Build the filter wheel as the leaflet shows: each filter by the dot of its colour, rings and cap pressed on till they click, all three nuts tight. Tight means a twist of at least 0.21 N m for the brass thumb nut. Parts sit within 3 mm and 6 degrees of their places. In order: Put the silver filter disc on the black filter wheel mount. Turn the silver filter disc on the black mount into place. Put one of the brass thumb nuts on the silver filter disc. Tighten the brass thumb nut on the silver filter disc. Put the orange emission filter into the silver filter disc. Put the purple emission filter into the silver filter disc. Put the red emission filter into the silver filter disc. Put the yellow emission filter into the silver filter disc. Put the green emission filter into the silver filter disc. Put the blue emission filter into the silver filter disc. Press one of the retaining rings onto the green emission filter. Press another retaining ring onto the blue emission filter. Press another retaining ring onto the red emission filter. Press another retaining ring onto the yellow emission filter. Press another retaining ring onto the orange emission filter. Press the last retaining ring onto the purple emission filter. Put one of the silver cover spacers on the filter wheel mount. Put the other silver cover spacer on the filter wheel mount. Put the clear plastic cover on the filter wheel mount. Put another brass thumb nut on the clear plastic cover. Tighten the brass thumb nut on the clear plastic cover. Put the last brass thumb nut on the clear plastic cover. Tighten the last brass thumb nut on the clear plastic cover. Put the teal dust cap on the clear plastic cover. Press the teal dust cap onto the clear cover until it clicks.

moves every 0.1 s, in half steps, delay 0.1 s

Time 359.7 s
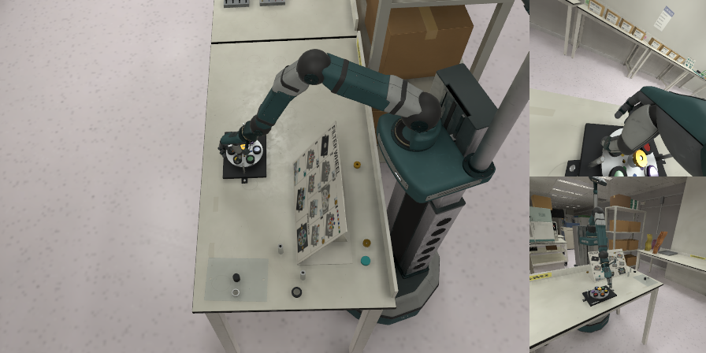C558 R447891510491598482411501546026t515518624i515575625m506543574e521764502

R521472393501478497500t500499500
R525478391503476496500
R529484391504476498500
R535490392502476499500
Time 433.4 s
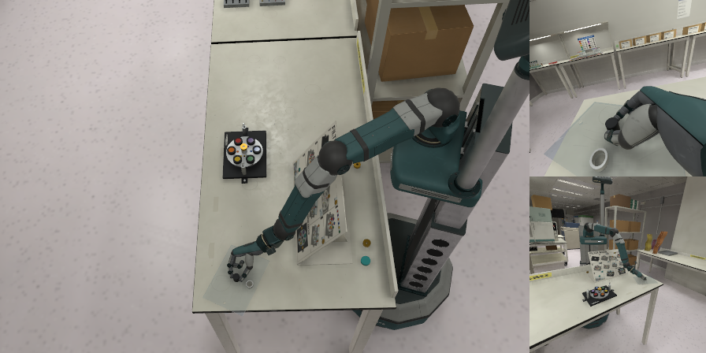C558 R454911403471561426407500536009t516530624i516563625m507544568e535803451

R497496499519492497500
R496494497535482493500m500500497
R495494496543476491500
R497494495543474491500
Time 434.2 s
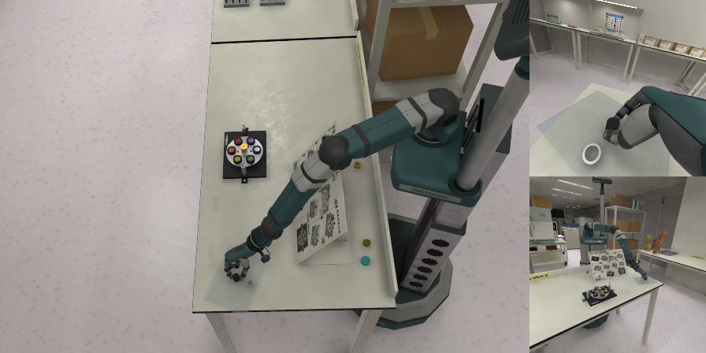C558 R454910403496590457400498506009t518529624i516562625m507545562e535796451

R501496493535464502500
R499498494533462502500
R499498494531460506500
R502498495530460509500t497518494
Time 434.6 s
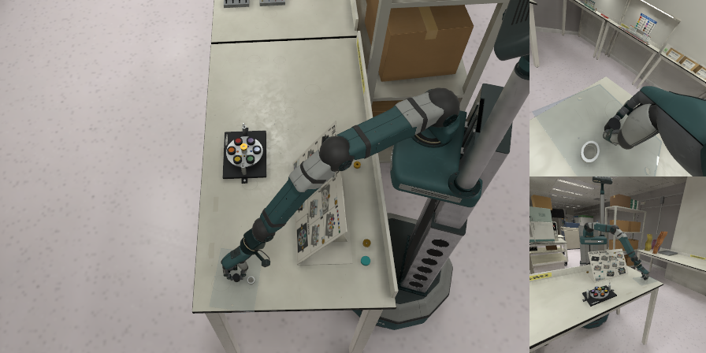C558 R454910403503598478402499482009t518529624i516562625m507545562e535796450

R502500495529460512500
R503500494527458513500
R503500494526458515500
R504500495525460516500
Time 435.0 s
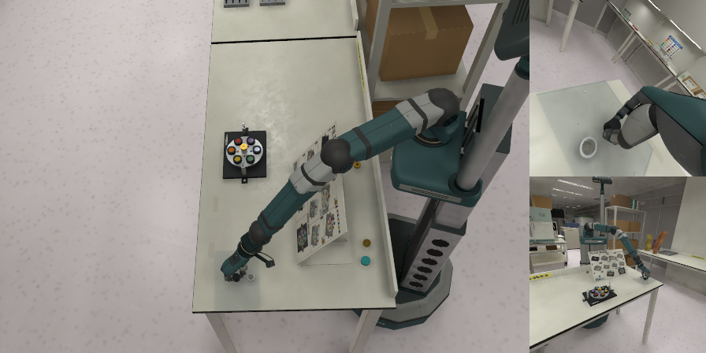C558 R454910403497600502413498451009t519530624i516562625m507545562e536797448

R506502494524460519500
R507502496525460521500
R507502496524460523500
R506502499521462525500
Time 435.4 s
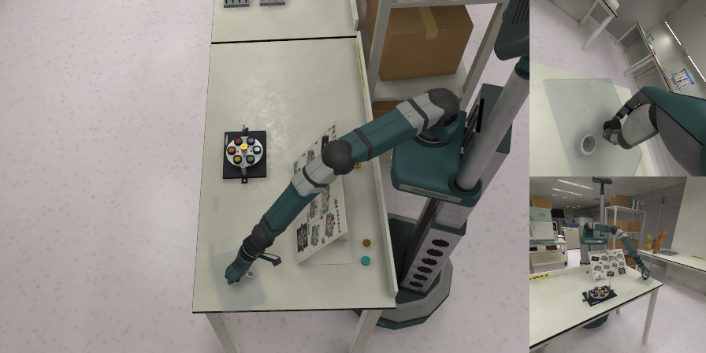C558 R454910402483597515429498430009t519530624i516563625m507545562e536797447

R506502499520464528500t495517494
R508504498519464531500
R508504498520466532500
R507504501517470532500
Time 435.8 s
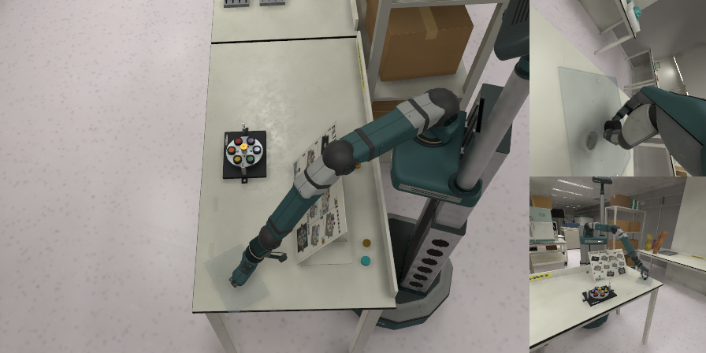C558 R454910402456587522453498412009t517530624i516563625m507545562e537795445

R504502500511480521500
hold
hold
hold
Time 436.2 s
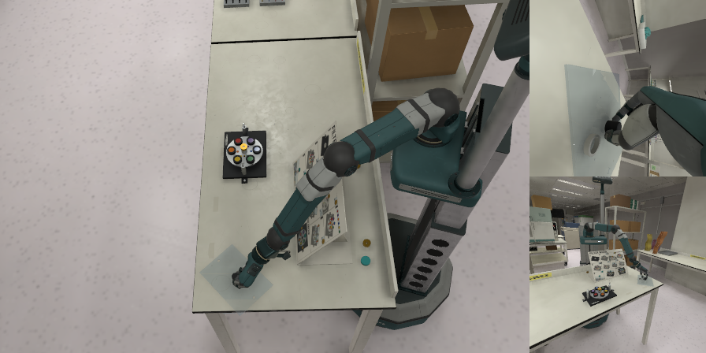C558 R455910402443579522464500407009t515530624i516562625m507545562e538795445

Rt500513496i502486495
Rt500504499i501495499
Rt500499500i500501500
Rt500497500i500504500
Rt500496500i500505500
Rt499493500i499507500m500499505
Rt500496500m500498507
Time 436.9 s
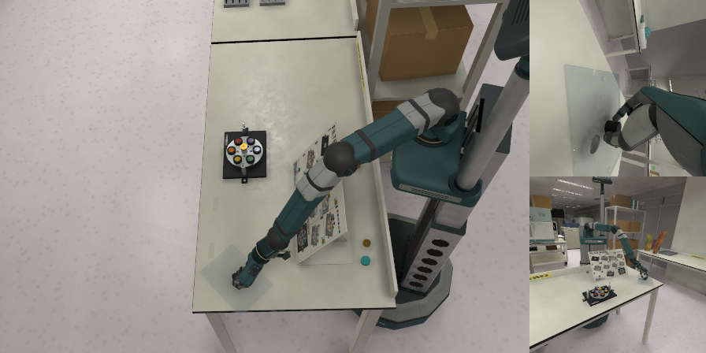C558 R455910402443579522464500407016t515525624i516568626m507545563e538795445

Ri499503500m500499509
hold
Rm500500505
hold
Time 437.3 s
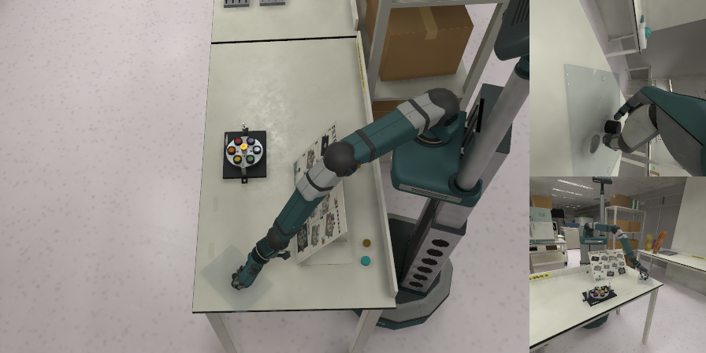C558 R455910402443579522464500407019t515523624i515571626m507543571e538795445

hold
R496498502492514486500
R492498502484528470500
R489496501481534465500
R492496502482536467500
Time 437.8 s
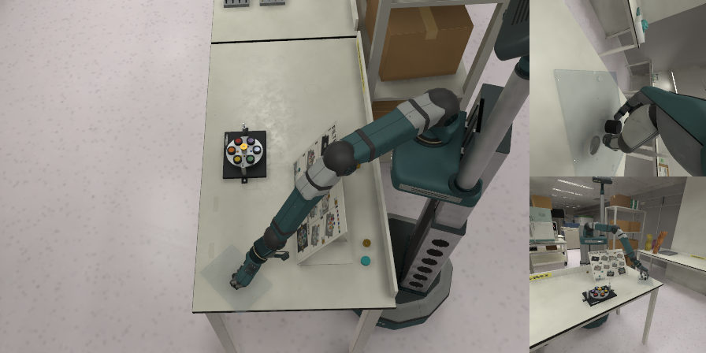C558 R454910402454586522455499411019t515523624i515571626m507543574e537795446

R492496502478538469500
R494496501478540471500
R495498503478540476500
R495498503477542478500
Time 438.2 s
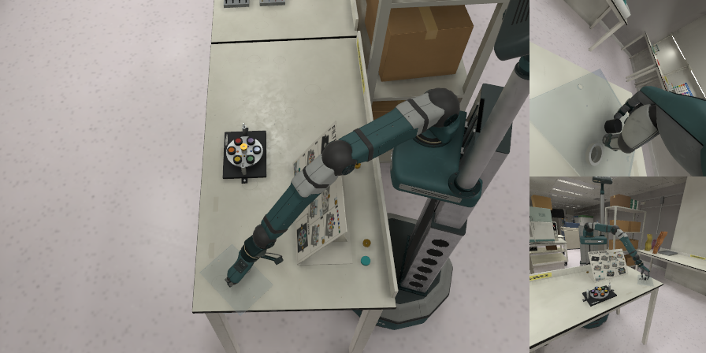C558 R454910402481597517432499427019t515523624i515571626m507543574e537797447

R496498505475542479500
R496498505477540483500t500504500i500494500
R497500504485526490500
R498500501494510497500i500494500
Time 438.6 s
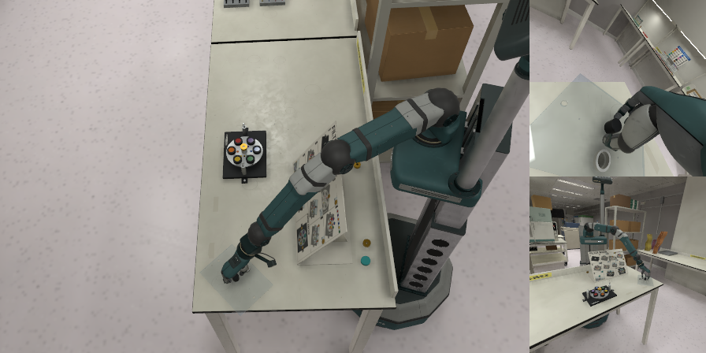C558 R453910403499600501412500453017t515524624i515569626m507543574e536798449

R500500500t500503501i500494500
Rt500503500i500494500
Rt500504500i500496500
Rt500503499i501496499
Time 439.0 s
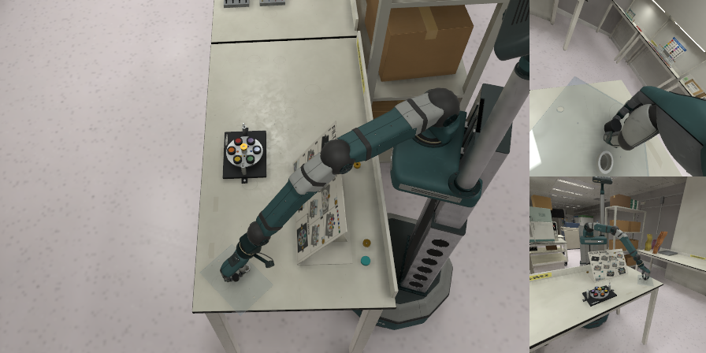C558 R453910403500600500411500455011t515527625i515563626m507543574e536798449

Rt500508498i501490497m500500499
Rt501514496i503484495m500500497
Rt501516495i503483494
Rt501517495i503483494m500500497
Rm500500497
Rm500500497
Rm500500497
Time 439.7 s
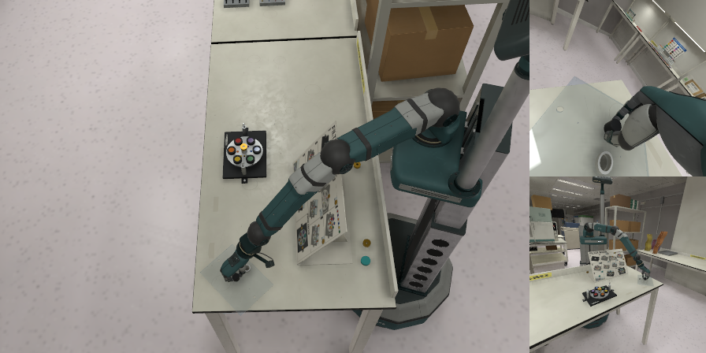C558 R453910403500600500411500454009t515529624i516562626m507543569e536798449

hold
R501496502m500500497
R502476504
R499452512500502500500
R498440542500506500500t502517495m500501498
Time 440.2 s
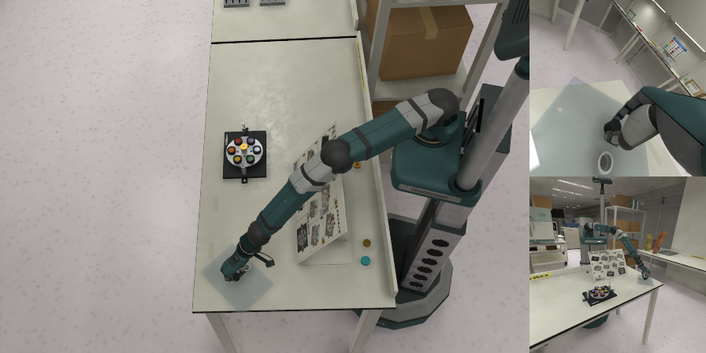C558 R453909403500600500411500454009t515528624i516561626m507543566e536796449

R498446576500512500500
R497452599500514500500
R497456608500516500500m500501498
R498460610502516499500
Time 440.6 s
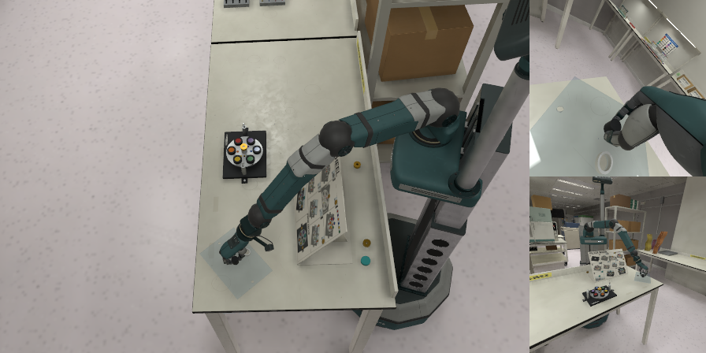C558 R453898416499600500408499461010t516529624i516561626m507544564e534781455

R498460610502516499500
R499462612502518499500
R500464614501518497500
R500468614502520499500
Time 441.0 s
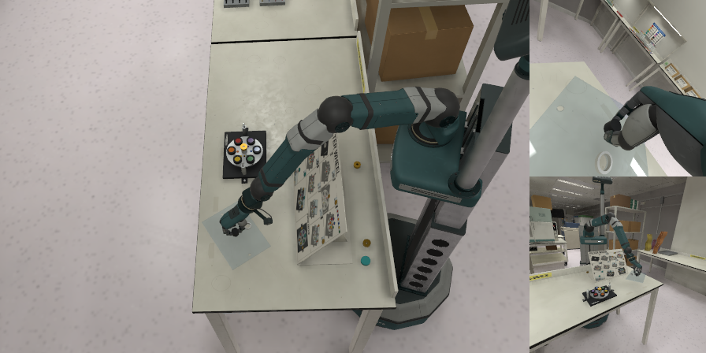C558 R454889442499600500403499474010t516529624i516561626m507545562e534766468

R498472615500520500500
R499478616500520500500
R500482618502520499500
R503486619502520499500
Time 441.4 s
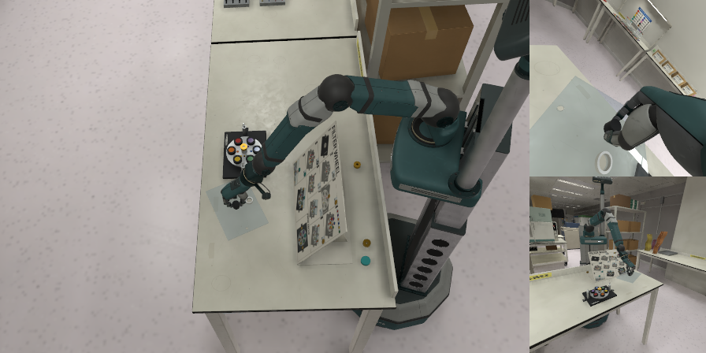C558 R454884465499600500401499488010t516529624i516561626m507545562e535759480

R503490619502520499500
R503496619502520499500
R501498620500520500500
R503502619500522500500
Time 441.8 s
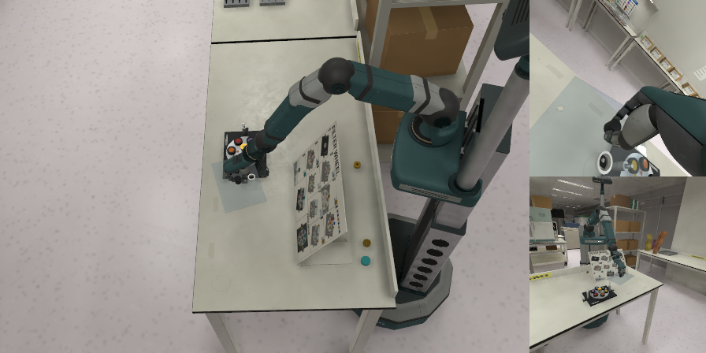C558 R455882486500600501400500501010t516529624i516561626m507545562e535758489

R503506619500520500500
R503508619500520500500
R503510619500520500500
R505512618500520500500
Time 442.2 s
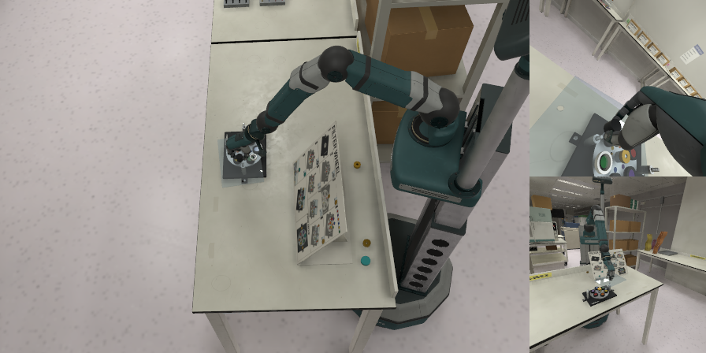C558 R456884513500600500402500518010t516529624i516561626m507545562e536760503

R505510609500518500500
R504506571
R502500529501504502500
hold
